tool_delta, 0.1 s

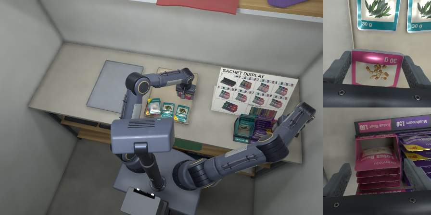R 608 1164 430, -1 100 -4, -97 0 22, 82. L 88 1214 690, 2 100 1, -94 2 33, 79. Base. Camera 1305, -5 89 45, 100 5 0

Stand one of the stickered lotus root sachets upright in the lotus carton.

R499517466494503506507 L508492465505497519495 B500500500
